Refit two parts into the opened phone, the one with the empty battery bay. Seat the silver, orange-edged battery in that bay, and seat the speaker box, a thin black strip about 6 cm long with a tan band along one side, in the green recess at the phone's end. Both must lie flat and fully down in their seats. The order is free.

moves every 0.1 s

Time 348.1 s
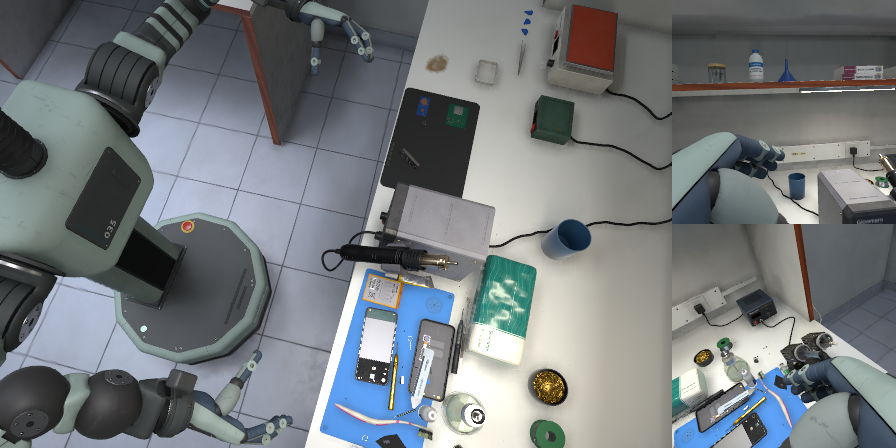C569 R480658250564554555540537416080t513490603i518589604m503589605r489590602e382617213 L502655386523553418408539499080t513510603i518411604m503411605r489410602e419680447

R499500500 L499499500
R499502500 L499502500
R499508500e500509500 L499508499e500509500
R498517499e500518500 L499516499e501517500
R499523499e500523499 L499523500e500523500
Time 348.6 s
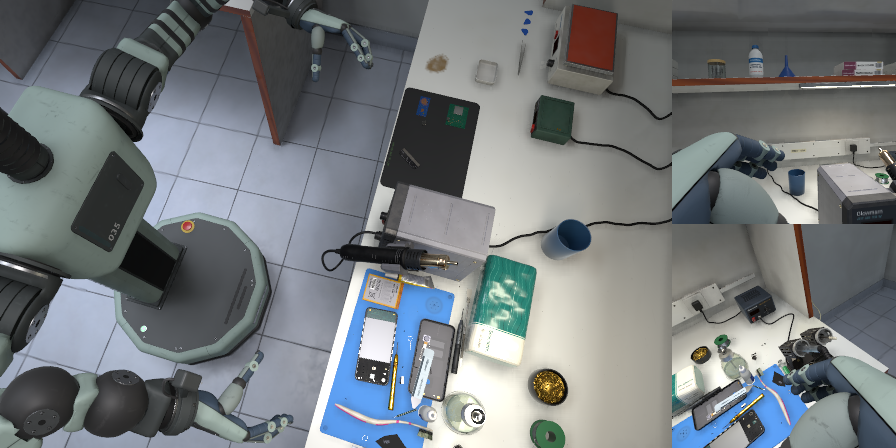C569 R480664250564554555540537416080t513490603i518589604m503589605r489590602e382621213 L502660386523553418408539499080t513510603i518411604m503411605r489410602e419684447

R499526500e501523499 L499526500e498524499
R499524500e501522499 L498524500e498523500
R499520500e500521500 L498519500e500520500
R499519500e500521500 L499519500e501520500
R498518500e500520501 L499518499e502519500
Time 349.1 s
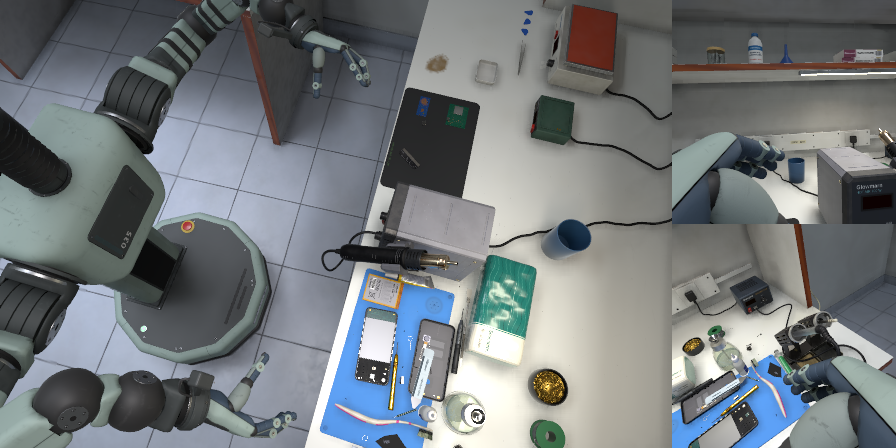C569 R480676250564554555540537416080t513490603i518589604m503589605r489590602e382633212 L502673386523553418408538499080t513510603i518411604m503411605r489410602e418696447

R499512499e499517501 L499512499e503514501
hold
hold
hold
hold
L499500500
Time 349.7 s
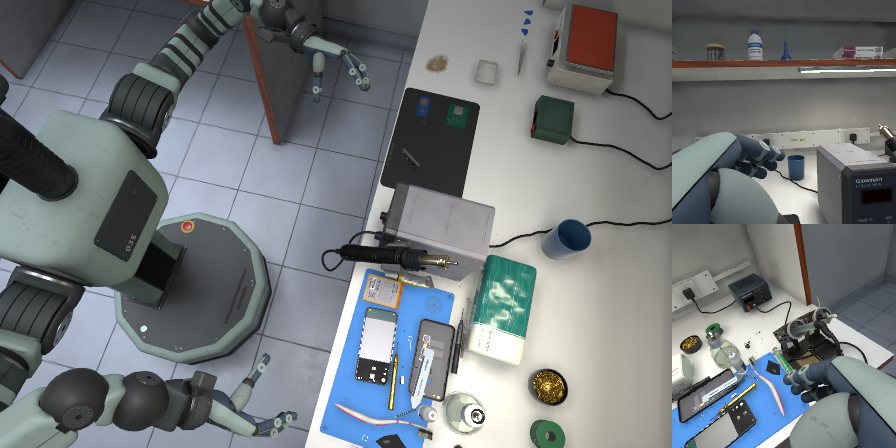C569 R480678250564554555540537416080t513490603i518589604m503589605r489590602e382637213 L502675386523553418408539499080t513510603i518411604m503411605r489410602e419700447

hold
Ri499500500m500489500r500496501
Ri497500500m500467492r500476499
Ri496500500m501452473r501449481
Ri496500500m502459461r502449459
Rm502479465r503470458
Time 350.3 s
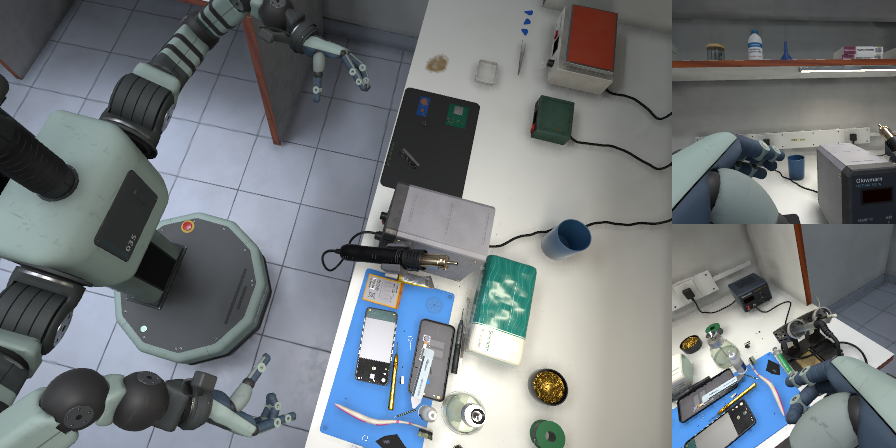C569 R480678250564554555540537416063t513490603i514589604m504543582r490542586e382637213 L502675386523553418408539499080t513510603i518411604m503411605r489410602e419700447

Rr502492471
Rr500499488
Rr500500495
R500501502499499499500t500502501i500497501
R504506505495497497500t500506501i500494501r500500499e509503499
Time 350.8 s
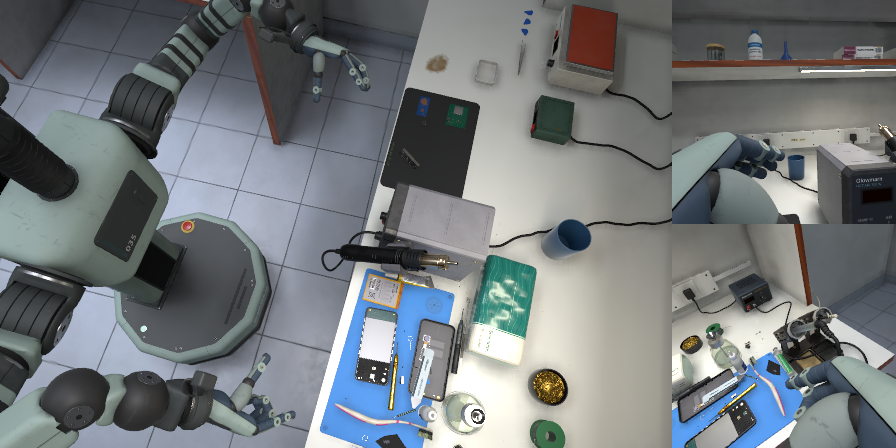C569 R480678250564554555541536416060t513490603i513587605m505537563r492534556e382637213 L502675386523553418408539499080t513510603i518411604m503411605r489410602e419700447

R508511510490494496500t500508500i500491496e517504499
R514517515484490494500t500511496i500496499
R517519519478487492500t500509494i500499497
R517519520475486492500t500506495i500499495
R516517519474485493500t501503501i500492500m500500499r500500499
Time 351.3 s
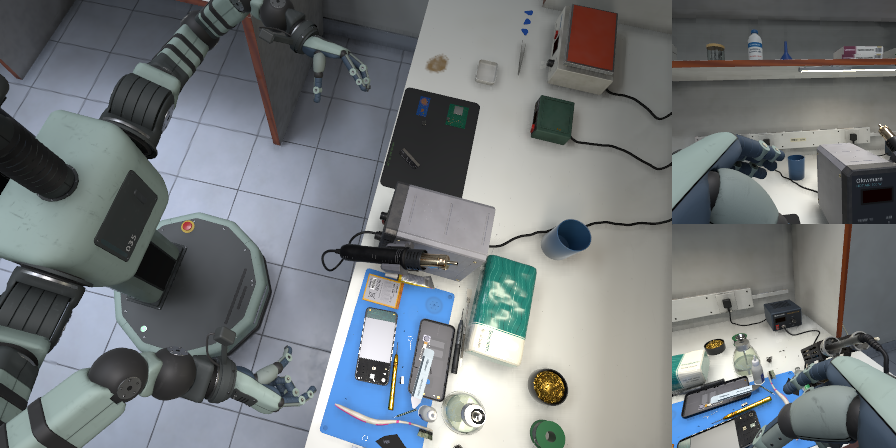C569 R488688259561563547559503419037t516508603i513579603m505537563r492534556e395636215 L502675386523553418408538499080t513510603i518411604m503411605r489410602e419700447

R515516518474484494500t497484501i500500499m500499500r500501500
R514515516474484495500t499488500i500500498r500501500
R513514514474483496500t500492497r500500501
R512513514475482497500t500501497
R512514515475481498500t500503496r500499500
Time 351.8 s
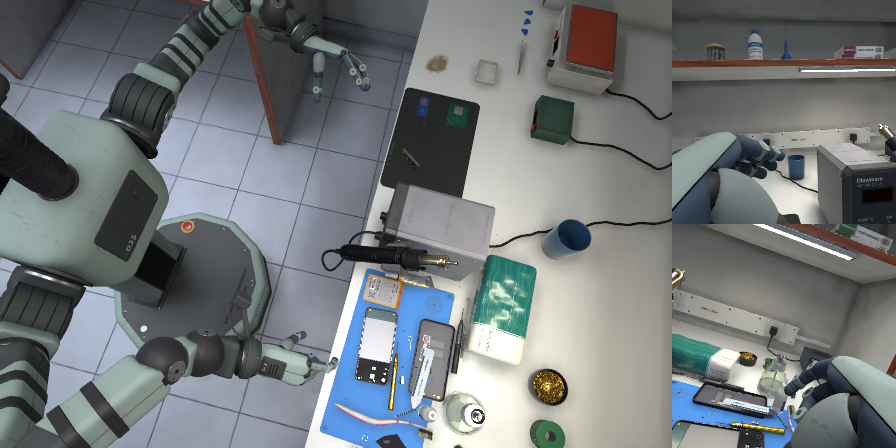C569 R495697267555578531579464450045t513498604i513576600m505536563r492534556e407638219 L502675386523553418408538499080t513510603i518411604m503411605r489410602e419700447

R513514514476480498500t500509497i500495500
R513513514477479499500t500522501i501481498m500500498r500500498
R512513514477478500500t500499499i500501500m500501500r500500499
R512514515478477502500t500500499i500501500
R513514514479476503500t500506498i500496499m500500499r500500499
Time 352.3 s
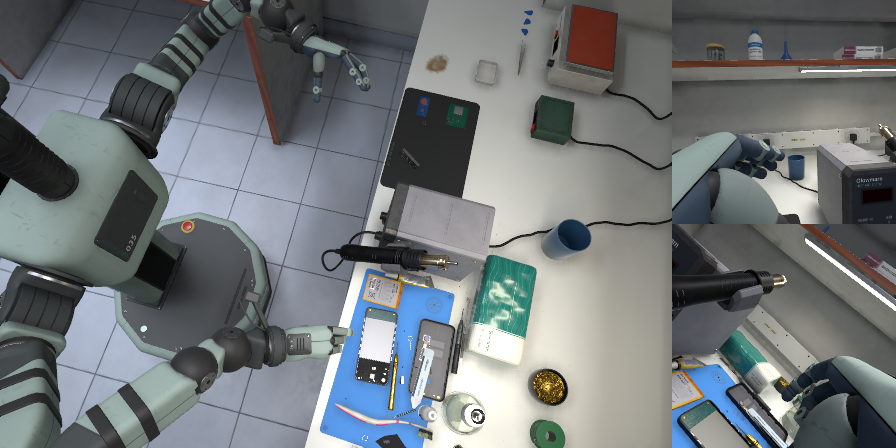C569 R503705275546587515588453503034t513507602i513571600m505537562r492534555e414642221 L502675386523553418408539499080t513510603i518411604m503411605r489410602e419700447

R513514514481475505500t499495497i499506500m500500501r500500501
R514514515483475507500t500499500i500499500m500500499r500500501
R514514515485475509500t501505499i501495499m500500498r500501498
R515514515487474510500t499495498i500505500m499500500r500500501
R516515516489473511500m500500501r500500501
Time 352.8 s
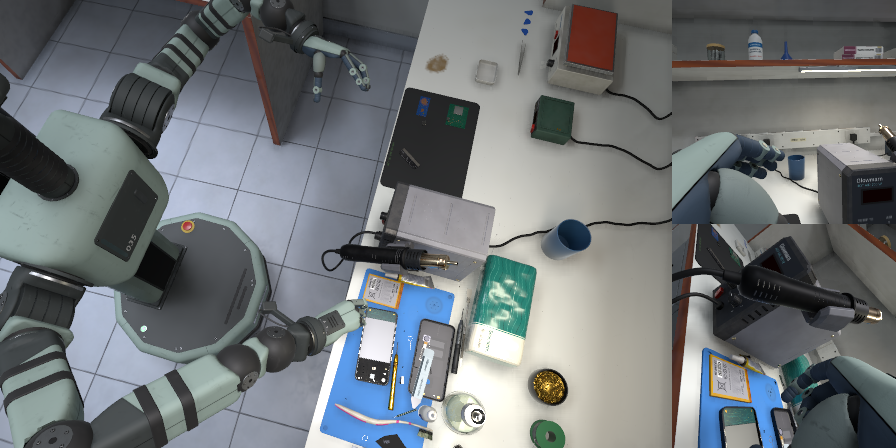C569 R510713283530595505578473556028t513511601i513566599m505537561r492534554e425641231 L502675386523553418408539499080t513510603i518411604m503411605r489410602e419700447

R516516515491474512500
R515517515493475512500
R514516515495477511500t501499499
R514515515497480509500
R514514514498482507500
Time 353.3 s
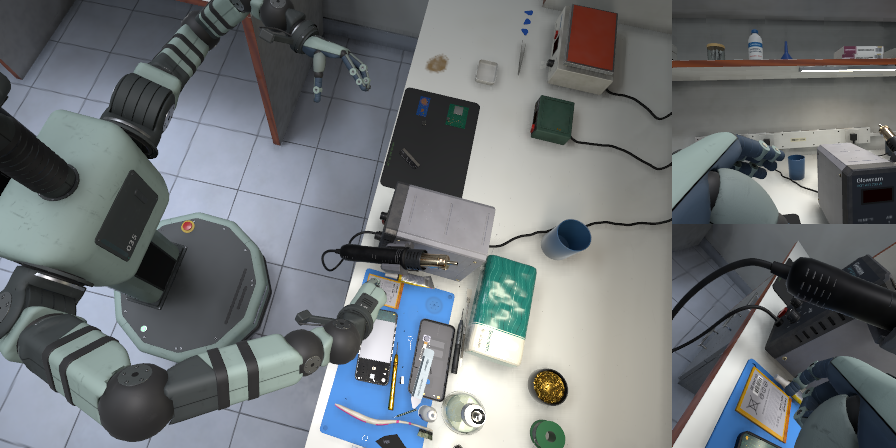C569 R518722292509600501548495588041t513503598i512576600m505537562r492534556e440649247 L502675386523553418408538499080t513510603i518411604m503411605r489410602e419700447

R513514513499484506500
R511512511499486505500
R508508508499490504500
R504504505500494502500
hold
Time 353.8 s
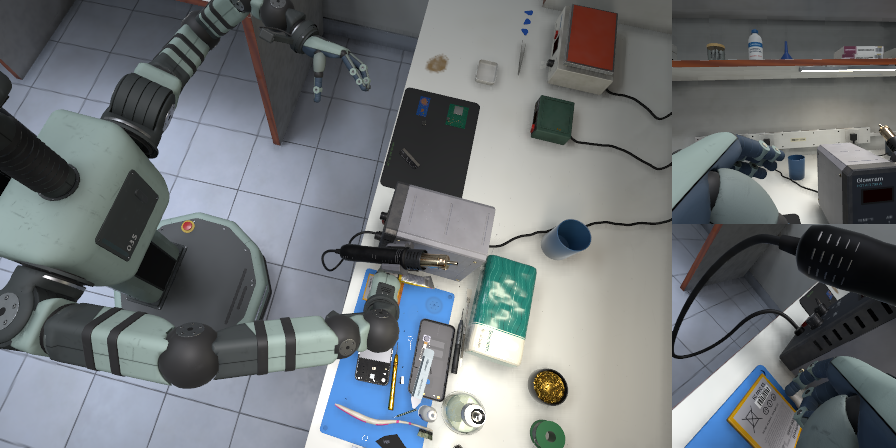C569 R524728298500600499527501596041t513503598i512576600m505537562r492534556e449664261 L502675386523553418408538499080t513510603i518411604m503411605r489410602e419700447

R499500499500500500500
hold
hold
hold
hold
R497499499
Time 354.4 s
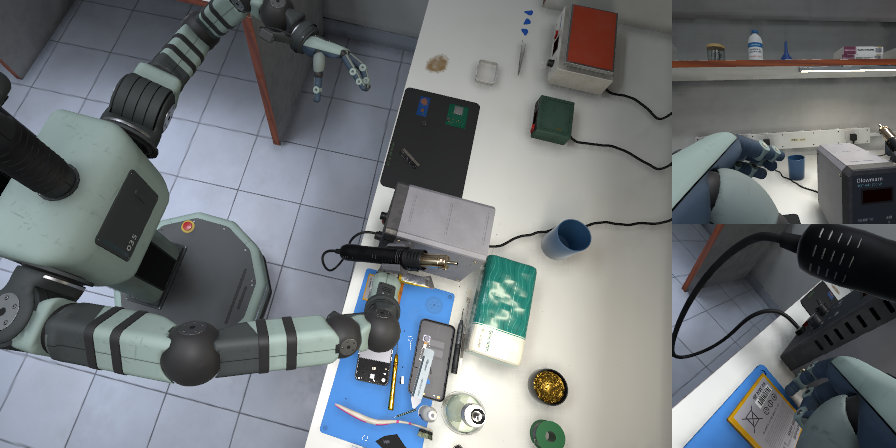C569 R524728298500600499527501596041t513503598i512576600m505537562r492534556e449664261 L502675386523553418408539499080t513510603i518411604m503411605r489410602e419700447

R497498499
hold
hold
hold
R500503506500499500500
R500508512500498500500
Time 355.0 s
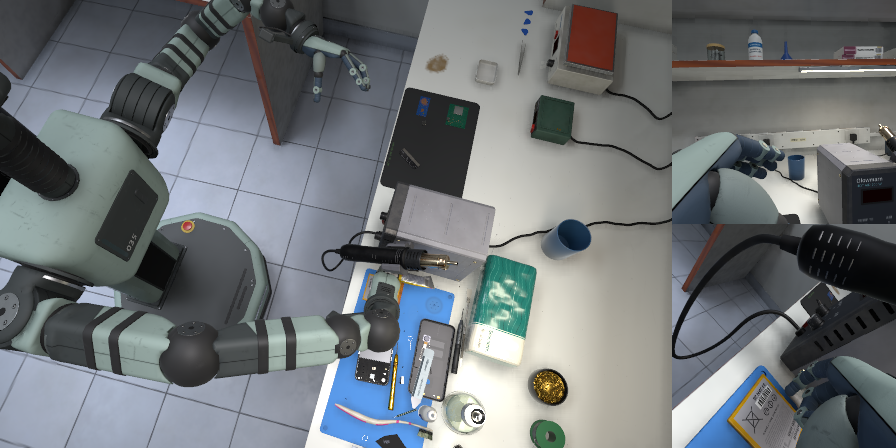C569 R524728299500600499526501597041t513503598i512576600m505537562r492534556e449664262 L502675386523553418408539499080t513510603i518411604m503411605r489410602e419700447

R500510511
R500509505
R499506502
R499501502
hold
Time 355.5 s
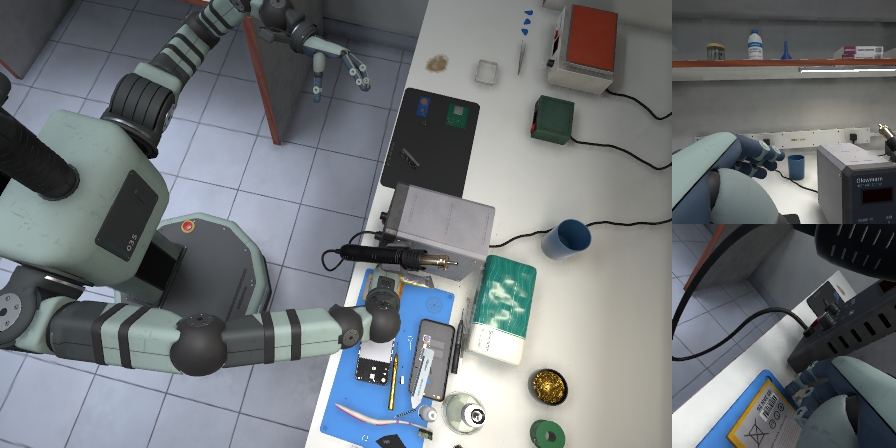C569 R524732302500600499525501597041t513503598i512576600m505537562r492534556e450668265 L502675386523553418408538499080t513510603i518411604m503411605r489410602e419700447

R498499501
hold
hold
R498499498
R498500497
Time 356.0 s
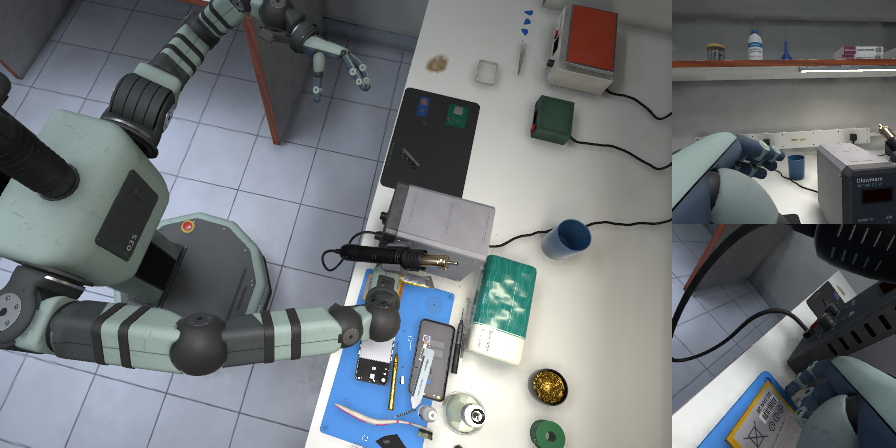C569 R524732302500600499525501597041t513503598i512576600m505537562r492534556e450668265 L502675386523553418408539499080t513510603i518411604m503411605r489410602e419700447

hold
R498501499
R499500501
R499500502
hold
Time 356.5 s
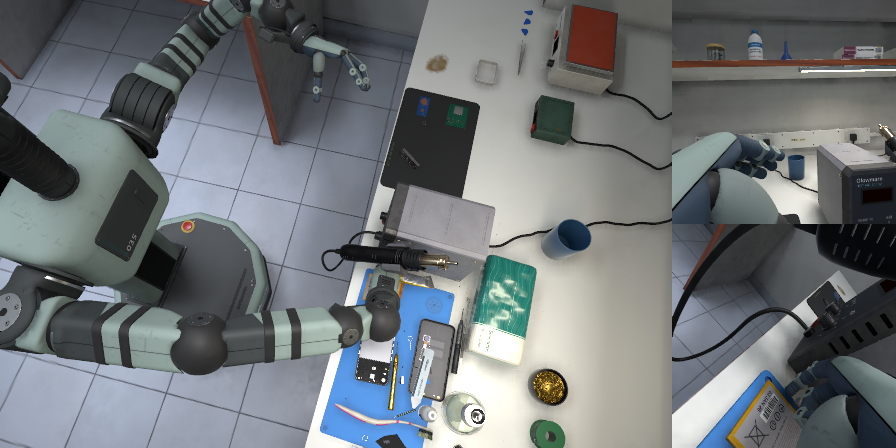C569 R524732303500600499525501597041t513502598i512576600m505537562r492534556e450669265 L502675386523553418408539499080t513510603i518411604m503411605r489410602e419700447

hold
hold
R498499500
hold
R499499500i500501499
R499499500t499500501
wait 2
R498499498i500500501
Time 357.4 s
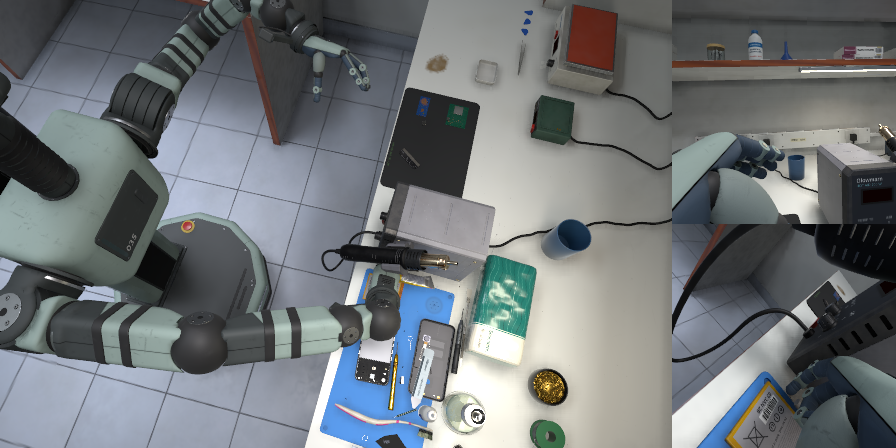C569 R524732303500600499525501597042t512502599i512577599m505537562r492534556e450669265 L502675386523553418408539499080t513510603i518411604m503411605r489410602e419700447

R497499498
R497501498
R498503499t500500499
R499504499
R499506499500501500500t500501498i500498498
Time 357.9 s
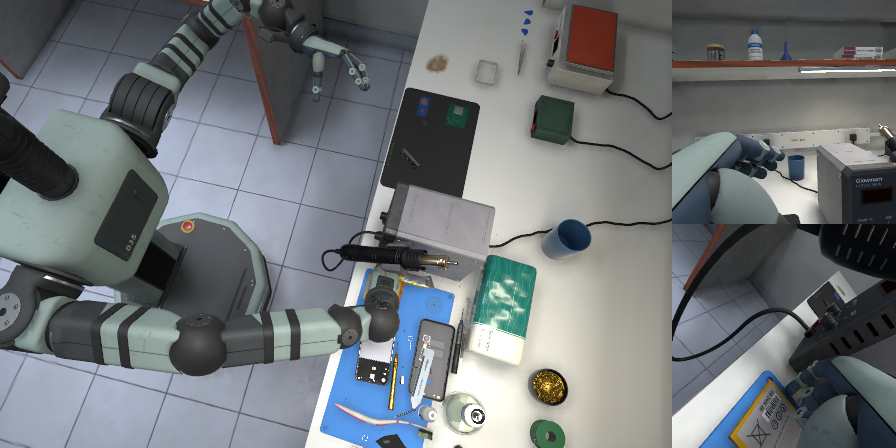C569 R524733302500600500525500597042t512502598i513577599m505537562r492534556e450668265 L502675386523553418408539499080t513510603i518411604m503411605r489410602e419700447

R498508499t501506500i501493500r500500499
R498509499t501517499i501482498m500500498r500500498
R498509500t503528496i503472494m500500497
R498510500t503532493i504469491r500500497
R498512500t502526495i502478494m500500497
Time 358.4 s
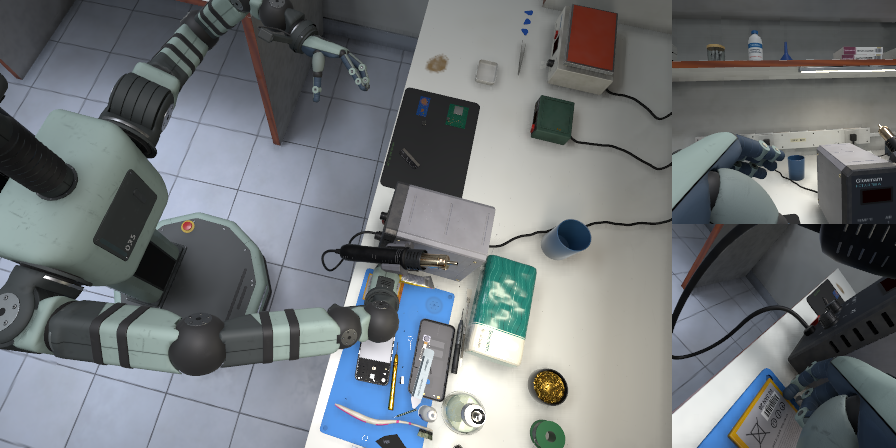C569 R524733302501600499526501597033t513507597i514569598m505537559r492534553e450669265 L502675386523553418408539499080t513510603i518411604m503411605r489410602e419700447

Rt502526494i502477493m500500497r500500498
Rt502527494i502476493r500500498
Rt502528494m500500497r500500498
Rt502529494i503475493r500500498
R497510500
R497507500i503475492m500500498r500501498
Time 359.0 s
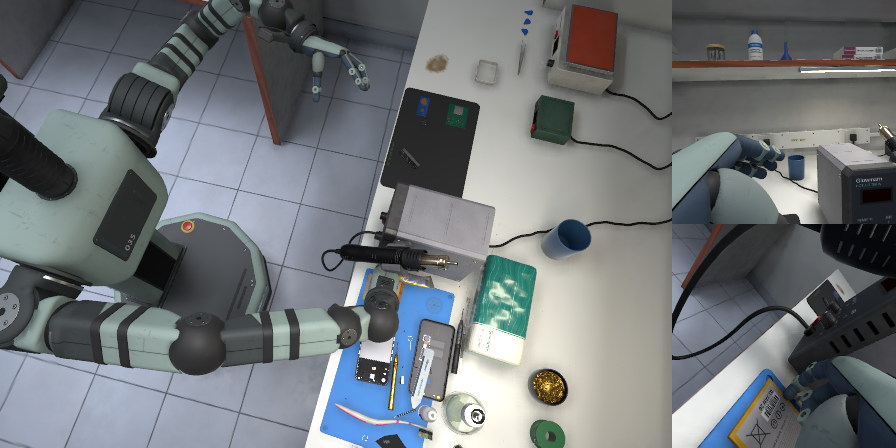C569 R524733302501600499526500597034t513506597i513569597m505537555r492534550e450669265 L502675386523553418408539499080t513510603i518411604m503411605r489410602e419700447

R497503500
R497499500
R497494500m500501499r500501498
R497489499
R498486498
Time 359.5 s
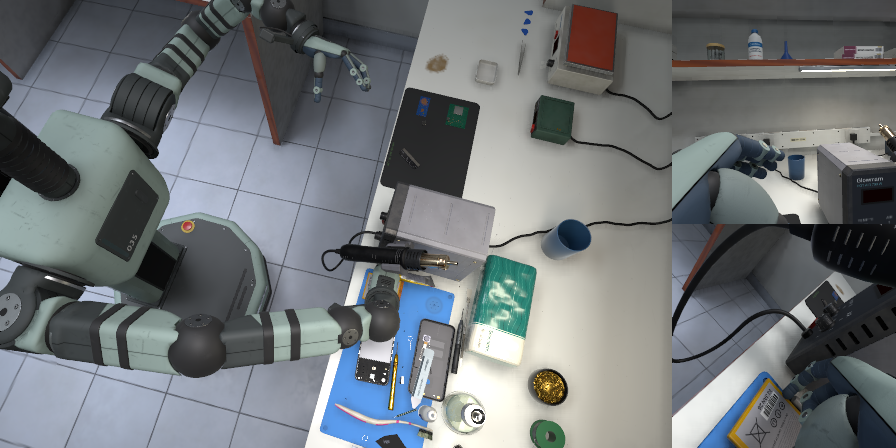C569 R524731302500600499526501597034t513507598i514569598m505538553r492535547e450666264 L502675386523553418408538499080t513510603i518411604m503411605r489410602e419700447

R498490498
hold
Rt503529492i502474490r500501500
hold
hold
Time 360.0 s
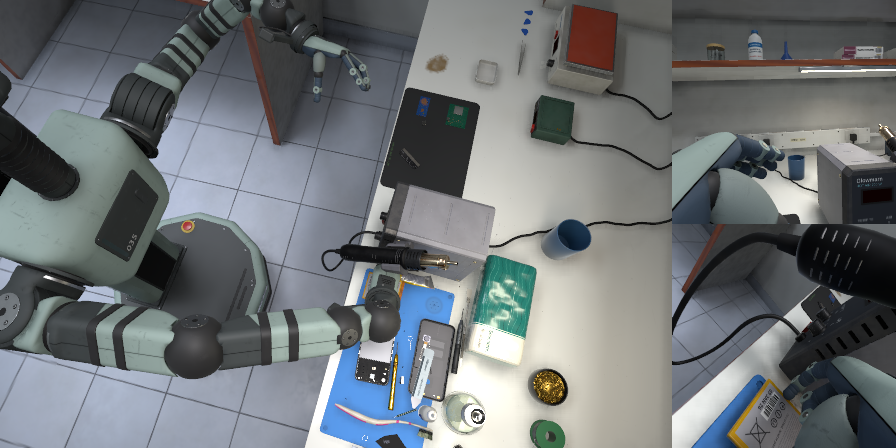C569 R524728302500600499526501597034t513507598i513569598m505538553r492536547e450665264 L502675386523553418408539499080t513510603i518411604m503411605r489410602e419700447

R498498498500503499500
R497497496500508499500
R496495493500514499500
R496493491500518499500
R495491489501521499500
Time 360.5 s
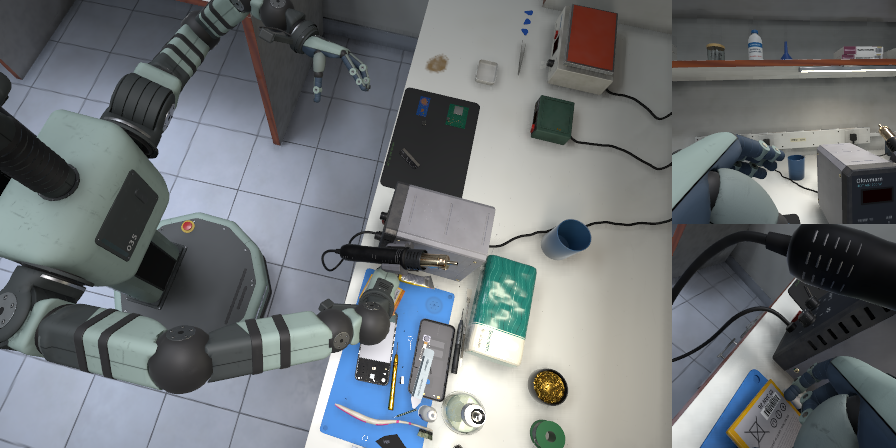C569 R523727299501600499543500590034t515507598i512569598m505538553r492537547e447658258 L502675386523553418408539499080t513510603i518411604m503411605r489410602e419700447

R495491489501523498500e489483481
R496492489500524498500t499529492
R496492489500524498500
R497491489501524498500
R497491488501523498500
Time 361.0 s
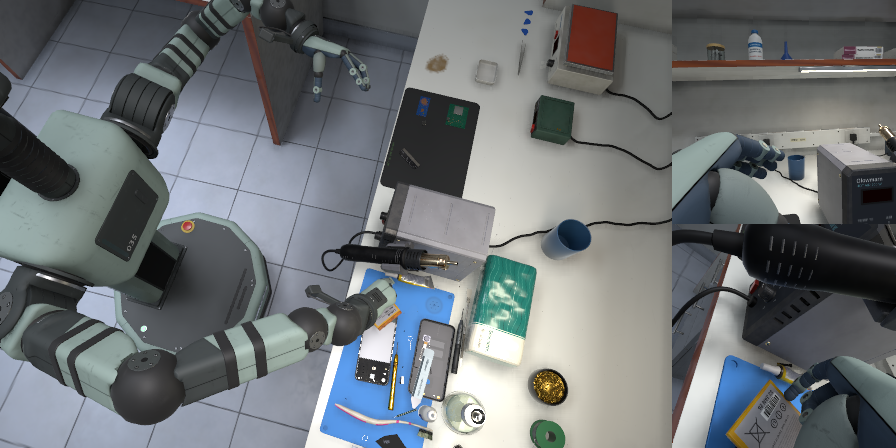C569 R522723293504600500578497562034t514507598i512569598m505538553r492537547e441649250 L502675386523553418408539499080t513510603i518411604m503411605r489410602e419700447

R498491488501523499500
R499493488501524500500
R500497487501524500500
R501500486500523501500
R502505485500523502500
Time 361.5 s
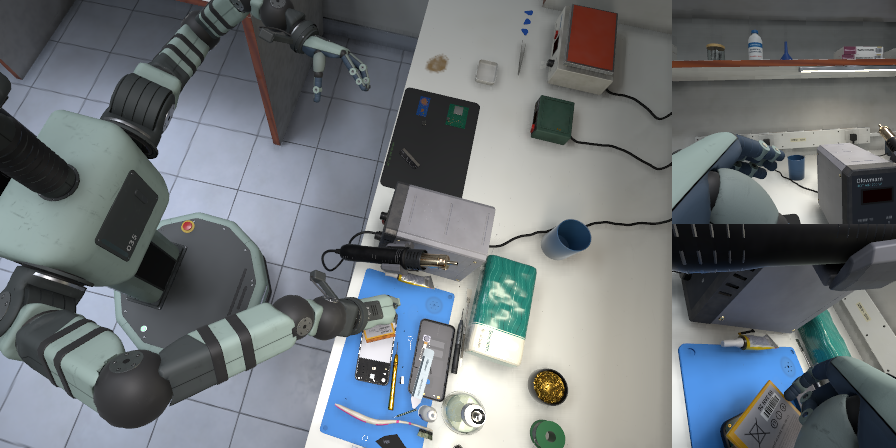C569 R522721287504600500597496523034t513507598i512569598m505538553r492537547e439644250 L502675386523553418408539499080t513510603i518411604m503411605r489410602e419700447

R502508484500523502500e507507508
R502511483500522502500
R503511483500520502500t500529491
R502509487500515502500
R501506492500509501500
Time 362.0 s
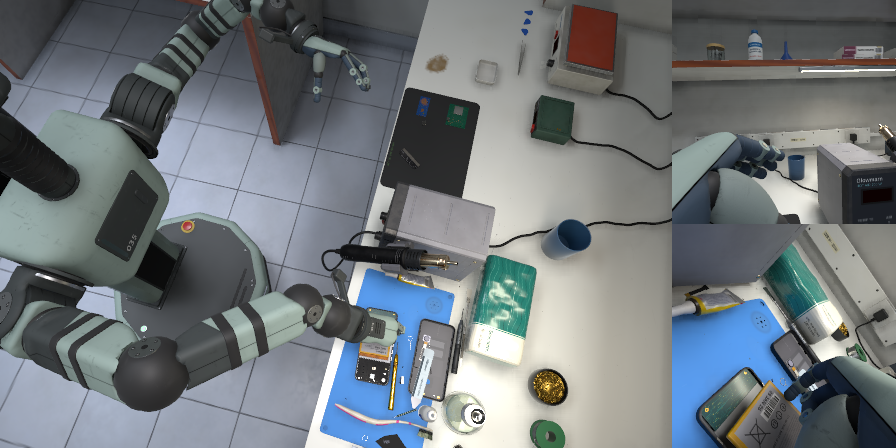C569 R524726279500600500599500485034t512507598i512569598m505538553r492537547e442648255 L502675386523553418408538499080t513510603i518411604m503411605r489410602e419700447

R500503495500504500500
R499501498
hold
hold
R501502501504499499500
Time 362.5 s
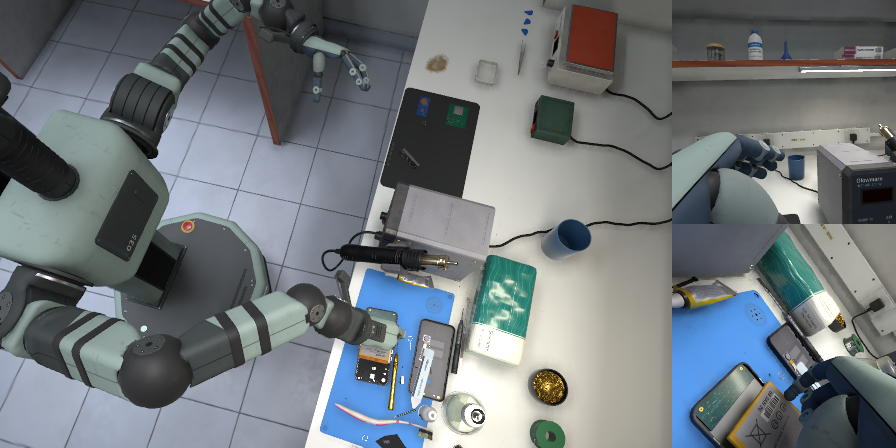C569 R525727278500600501598500482034t512507598i512569598m505538553r492537547e443649255 L502675386523553418408539499080t513510603i518411604m503411605r489410602e419700447

R502506501509498498500
R501508500508498498500
R500508500
R500506501
R499505500
